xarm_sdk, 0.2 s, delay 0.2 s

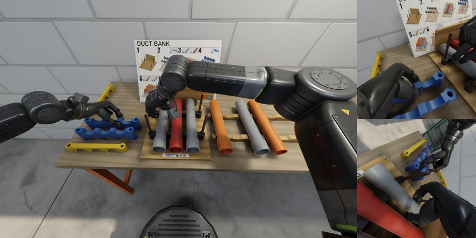R 514 77 83, 34 -19 -92, -1 98 -21, 43, tips 15 18 125, 23 77 126, 6 76 125, -10 43 56, -22 41 51. L 497 267 56, -2 -44 -90, -100 3 1, 13, tips 15 -33 126, 21 -61 127, 4 -60 125, -10 -40 66, -21 -39 60. Base. Head 1 39. Camera 169 3 448, 65 1 -76, 1 -100 0
right.set_servo_cartesian([514.0, 76.9, 83.4, -167.3, 19.4, -175.3])
right.set_gripper_position(385)
right.move_thumb(15.3, 17.7, 124.7)
right.move_index(23.1, 76.5, 125.6)
right.move_middle(6.3, 75.9, 125.3)
right.move_ring(-10.0, 42.9, 56.1)
right.move_little(-21.9, 41.3, 51.1)
left.set_servo_cartesian([496.7, 266.5, 55.6, 179.4, -25.9, -91.4])
left.set_gripper_position(115)
left.move_thumb(15.1, -32.6, 126.0)
left.move_index(21.0, -60.9, 126.6)
left.move_middle(4.0, -60.4, 124.8)
left.move_ring(-9.9, -40.3, 65.9)
left.move_little(-21.2, -39.3, 59.7)
base.move(0.0, 0.0, 0.0)
head.move(0.9, 38.7)

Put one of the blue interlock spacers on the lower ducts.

right.set_servo_cartesian([512.0, 16.5, 151.2, -167.7, 21.1, -175.4])
right.set_gripper_position(439)
right.move_thumb(15.3, 15.0, 124.7)
right.move_index(24.1, 79.5, 125.6)
right.move_middle(6.3, 78.9, 125.3)
right.move_ring(-9.9, 41.0, 63.5)
right.move_little(-21.0, 39.6, 57.1)
left.set_servo_cartesian([496.8, 264.2, 99.5, 179.9, -25.9, -91.6])
left.set_gripper_position(2)
left.move_thumb(13.3, -46.5, 122.0)
left.move_index(21.1, -53.2, 124.9)
left.move_middle(4.6, -51.8, 120.9)
left.move_ring(-9.9, -40.4, 66.0)
left.move_little(-21.0, -39.3, 59.8)
base.move(0.1, 0.0, 0.0)
head.move(0.7, 38.6)
